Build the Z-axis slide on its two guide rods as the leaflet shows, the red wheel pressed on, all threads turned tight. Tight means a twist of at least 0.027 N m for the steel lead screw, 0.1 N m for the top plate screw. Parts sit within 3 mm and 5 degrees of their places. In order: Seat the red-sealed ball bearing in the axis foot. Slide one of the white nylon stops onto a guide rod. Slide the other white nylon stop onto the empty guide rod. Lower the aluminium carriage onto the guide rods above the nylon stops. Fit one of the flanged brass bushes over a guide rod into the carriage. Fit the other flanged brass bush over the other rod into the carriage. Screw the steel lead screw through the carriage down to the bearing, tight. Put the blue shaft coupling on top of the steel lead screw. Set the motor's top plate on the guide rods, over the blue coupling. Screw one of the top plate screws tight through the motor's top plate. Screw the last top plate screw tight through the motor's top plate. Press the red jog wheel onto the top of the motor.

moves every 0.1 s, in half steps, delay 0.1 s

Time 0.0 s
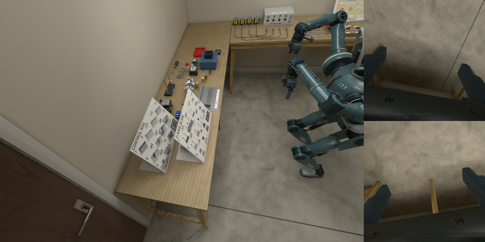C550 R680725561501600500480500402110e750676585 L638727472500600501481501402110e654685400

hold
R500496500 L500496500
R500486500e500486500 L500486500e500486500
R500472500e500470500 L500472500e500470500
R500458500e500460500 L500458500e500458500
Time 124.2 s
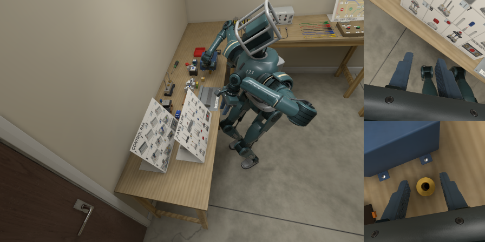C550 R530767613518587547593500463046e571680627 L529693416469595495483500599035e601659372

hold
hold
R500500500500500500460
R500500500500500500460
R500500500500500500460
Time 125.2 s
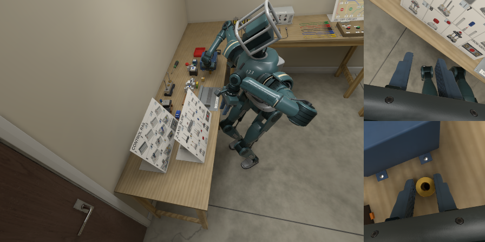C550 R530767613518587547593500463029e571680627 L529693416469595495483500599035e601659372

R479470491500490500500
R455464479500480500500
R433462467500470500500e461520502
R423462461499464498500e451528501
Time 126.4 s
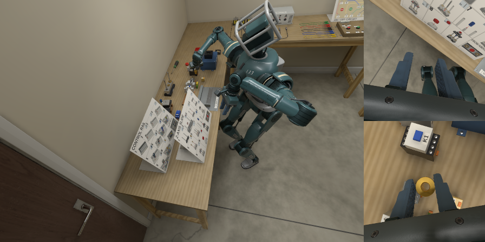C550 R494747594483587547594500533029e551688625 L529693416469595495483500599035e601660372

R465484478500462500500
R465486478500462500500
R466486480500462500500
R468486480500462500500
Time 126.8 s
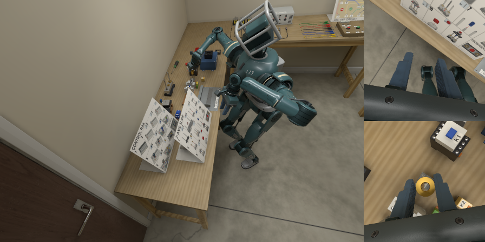C550 R486744590471587541581500559029e550688625 L529693416469595495483500599035e601660372

R468484480498462501500
R468484480498462501500
R469486479500462500500
R469486477500462500500
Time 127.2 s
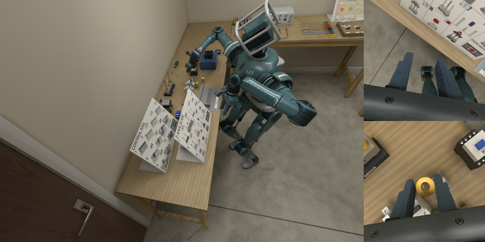C550 R479741585460587530561500579029e550688625 L529693416469595495483500599035e601660372

R466484476500462500500
R462482475500462500500
R457480472500462500500
R452478468500460500500
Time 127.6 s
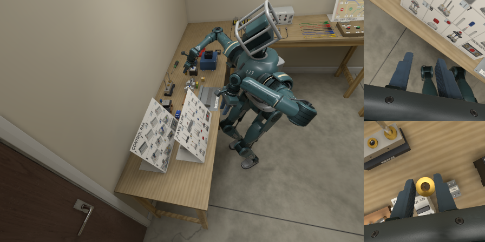C550 R471737580454587518536500593029e548688625 L529693416469595495483500599035e601660372

R444476463500462500500
R437472459501462502500
R430470455501462502500
R425466452500462500500
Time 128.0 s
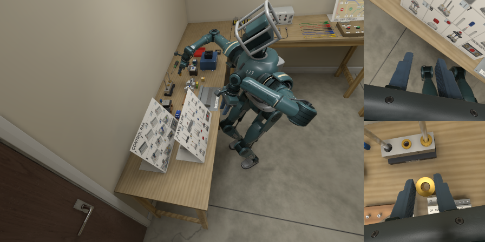C550 R457731571450587504507500600029e538691621 L529693416469595495483500599035e601660372

R420464451500462500500
R420464451500464500500e434504462 Le500500500
R427468454498466501500
R442472464499474502500
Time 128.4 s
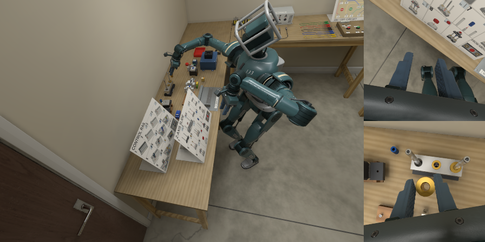C550 R441724560451587490480500598029e524692613 L529693416469595495483500599035e601660372

R460484476501482502500
R480490489501490502500
hold
R500498500500500500500
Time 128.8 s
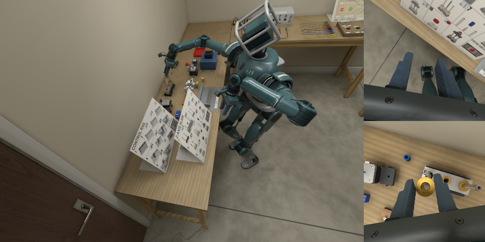C550 R435721557452586485472500596029e519692610 L529693416469595495483500599035e601660372

hold
hold
R484504496
R469506492
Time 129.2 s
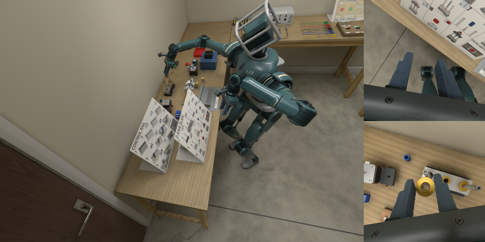C550 R434721557452586486472500596029e518692609 L529693416469595495483500599035e601660372

R468510490
R475512492
R487516497
R496518499
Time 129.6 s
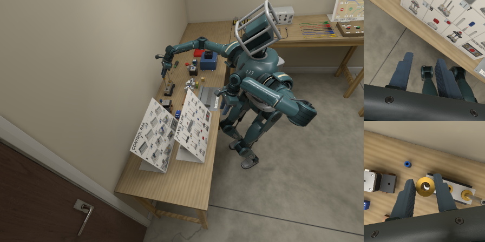C550 R428724555452587486472500596029e515693605 L529693416469595495483500599035e601660372

R501522502
R502530499
R500546500
R500560500
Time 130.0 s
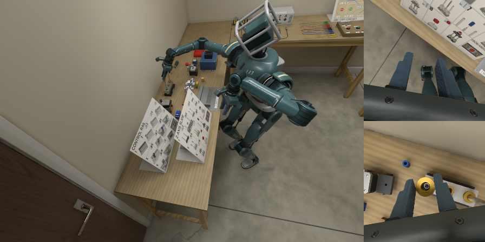C550 R428731555452586486472500596029e515695606 L529693416469595495483500599035e601660372

R501570502
R501574502
R500566500
R500554500
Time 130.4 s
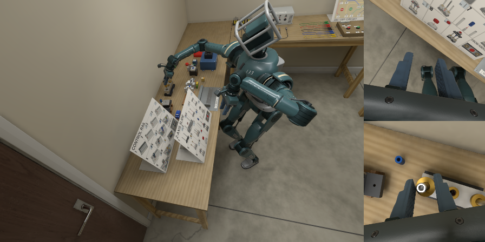C550 R428746555452586485472501596029e516699607 L529693416469595495483500599035e601660372

R502540499
R502528499
R500526500
R500530500
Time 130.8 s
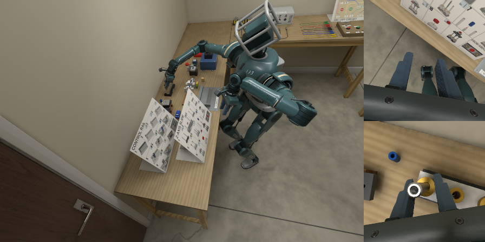C550 R428754555452586485472501596029e516701606 L529693416469595495483500599035e601660372

R500526500
R500518500
hold
R502506501502500499500
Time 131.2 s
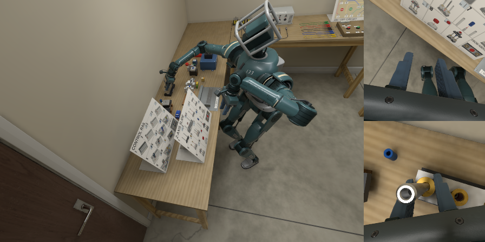C550 R428758555452586485472501596029e516702606 L529693416469595495483500599035e601660372

hold
hold
R500500500500500500500
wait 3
R500500500500500500517
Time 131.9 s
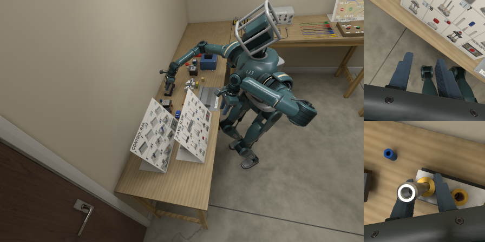C550 R428758555451586486472500596029e516702606 L529693416469595495483500599035e601660372

hold
hold
hold
R504500501501498498500
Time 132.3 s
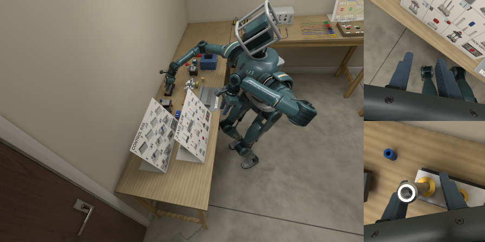C550 R428758555451586485472500596046e516702606 L529693416469595495483500599035e601660372

R517496502503490495500
R534488501504484493482
R548480499505478488500
R551472498505472486500
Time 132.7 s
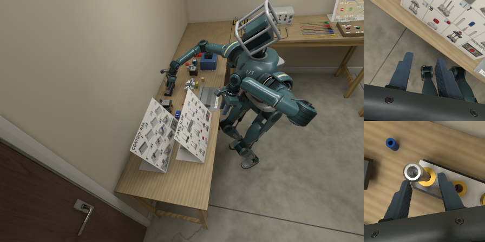C550 R435755555458589483462499592032e519700609 L529693416469595495483500599035e601660372

R550468493506468486500
R546468487509468487500
R543468484511468487500
R539466483511468487500
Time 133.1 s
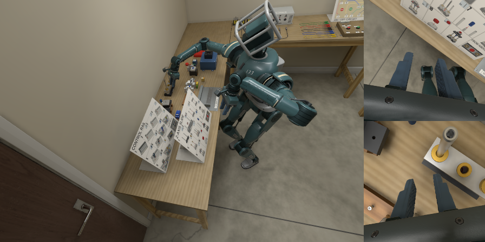C550 R445748553471594481441498580028e520698610 L529693416469595495483500599035e601660372

R538466481511468487500
R538466481511470489500
R539466483511470489500
R541468483511468487500
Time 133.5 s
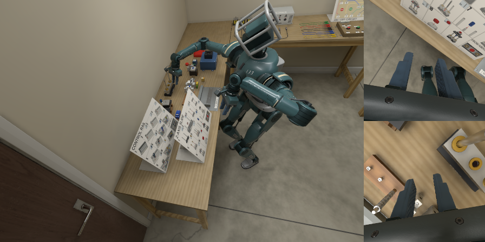C550 R454741549484597484423498564028e518696609 L529693416469595495483500599035e601660372

R543474482511468489500
R544484480512468491500
R548494477514468490500
R552502478514470490500
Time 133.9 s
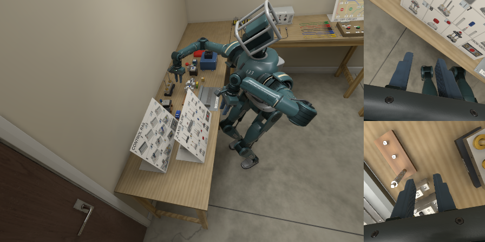C550 R464737545494599490410499543028e516695606 L529693416469595495483500599035e601660372

R552510478512472492500
R546512479511474495500
R535510484509480495500
R522506490507488496500
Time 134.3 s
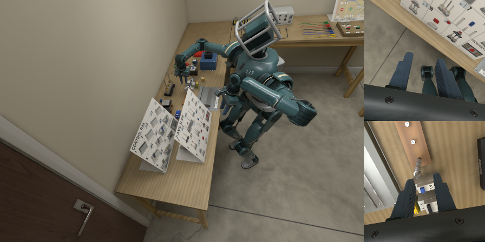C550 R473739541499600499403500526028e514696605 L529693416469595495483500599035e601660372

R511504495
hold
hold
R498518499
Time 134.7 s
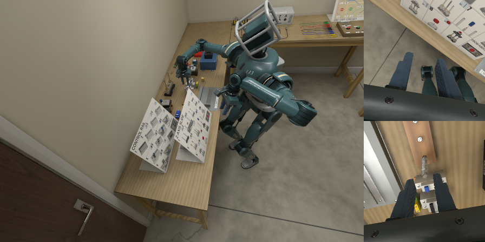C550 R475739540500600500403500524028e513696604 L529693416469595495483500599035e601660372

R497536497
R498544499
R498544501e502506501
R500536500e503502503
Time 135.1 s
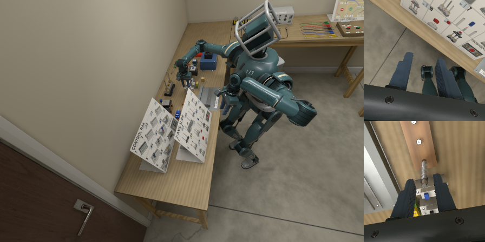C550 R474748540501600500403501524028e513698604 L529693416469595495483500599035e601660372

R500526500
R500514500
hold
hold
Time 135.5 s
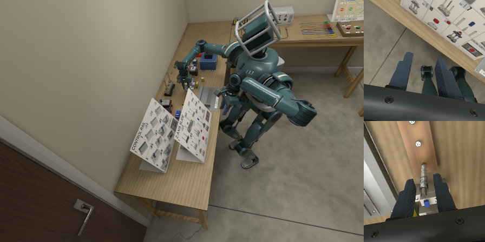C550 R474752540501600500403501524028e514698604 L529693416469595495483500599035e601660372

R500500500501500502472
hold
hold
hold
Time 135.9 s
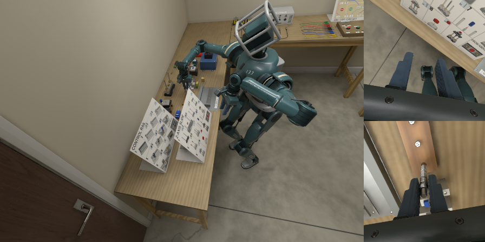C550 R474752540500600500403500524011e514698604 L529693416469595495483500599035e601660372

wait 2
R500496500
R500480500
R496462501500498500500
R480456512500488500500
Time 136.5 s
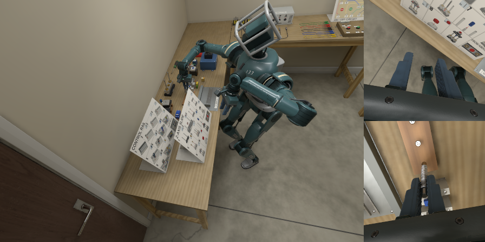C550 R474749540500600500403500524010e514697604 L529693416469595495483500599035e601660372

R463458525499478498500
R447464535500472500500
R440470539500468500500
R441474541500466500500
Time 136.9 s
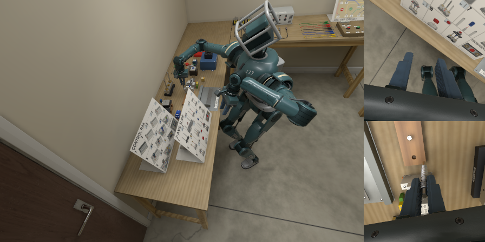C550 R465740546500600500400500507010e512696603 L529693416469595495483500599035e601660372

R445478540500466500500
R450480537501464502500
R453482534501464502500
R457484532500464500500
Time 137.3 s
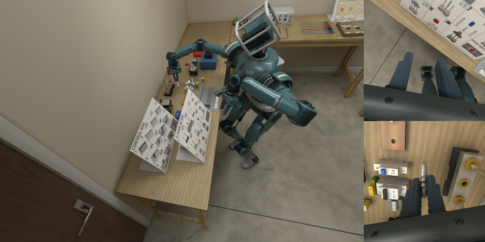C550 R454736554500600500402500481010e510694601 L529693416469595495483500599035e601660372

R459486532500466500500
R458486530500466500500
R461486531500464500500
R460490530501464502500
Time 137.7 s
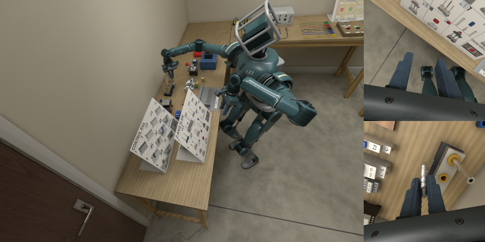C550 R444733561501600499410500456010e507693597 L529693416469595495483500599035e601660372

R460494530501466502500
R463500525500468500500
R468504519502470499500
R475506513501476502500
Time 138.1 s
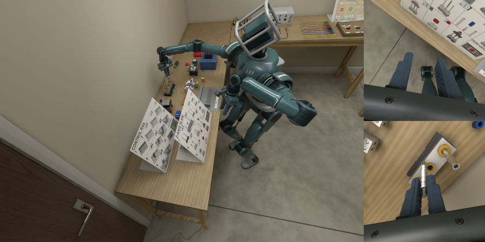C550 R436732566500600499424500435010e504692593 L529693416469595495483500599035e601660372

R482504509501484502500
R491502506500492500500
hold
R500500500
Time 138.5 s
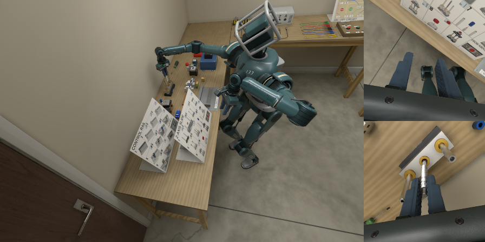C550 R433733568500600500431500428010e503692591 L529693416469595495483500599035e601660372

hold
R500502500
R500510500
R498518501
R498520501
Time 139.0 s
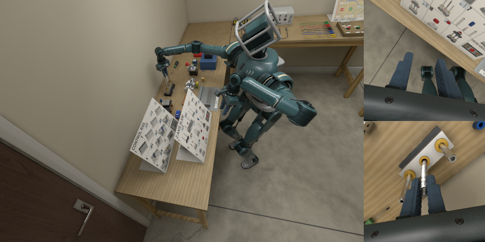C550 R433734568500600500431500428010e503693591 L529693416469595495483500599035e601660372

R500518500
R500518500
R500518500
R500518500
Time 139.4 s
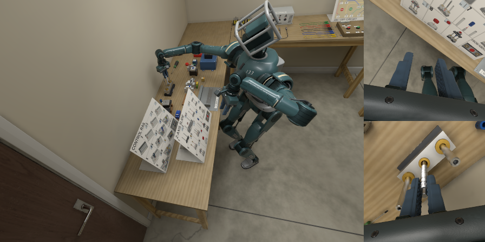C550 R432738568500600500431500428010e503694592 L529693416469595495483500599035e601660372

R500518500
R500518500
R500516500
R500510500
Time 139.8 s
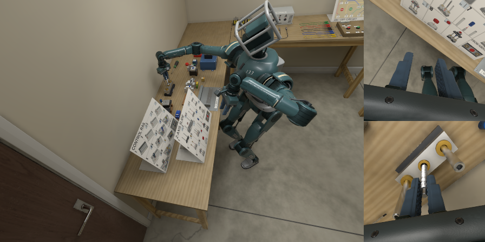C550 R432742568500600500431500428011e504696592 L529693416469595495483500599035e601660372

hold
hold
hold
R500504500500544500500
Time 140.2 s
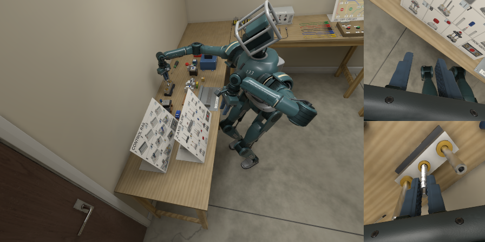C550 R432743568500600500431500428010e504696592 L529693416469595495483500599035e601660372

R500504500500590500500
R500504500500608500500
R500504500500610500500
R500504500500610500500
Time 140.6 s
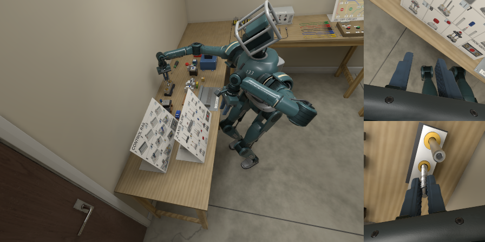C550 R432743568500600500400500492010e504696592 L529693416469595495483500599035e601660372

R500504500500610500500e500498500
R500504500500610500500
R500504500500610500500
R500504500500610500500
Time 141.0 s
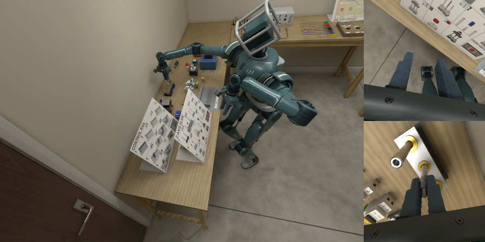C550 R432743568500600500426500567010e504696592 L529693416469595495483500599035e601659372

R500504500500610500500
R500504500500610500500
R500504500500608500500
R500504500500608500500
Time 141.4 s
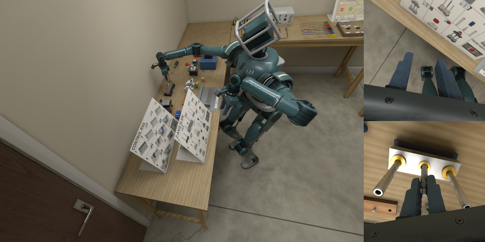C550 R432743568500600500497500600010e503697591 L529693416469595495483500599035e601659372

R500504500500610500500
R500504500500610500500
R500504500500608500500
R500504500500608500500
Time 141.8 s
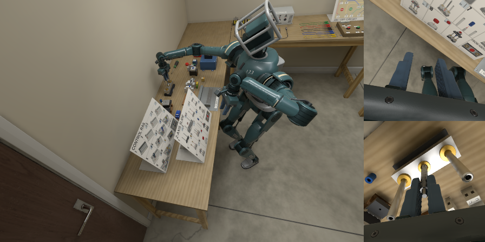C550 R432743568500600499571500571010e504698591 L529693416469595495483500599035e601659372

R499504498502610499500
R499504498502610499500
R500504500502610499500e502498501
R500504500502610499500
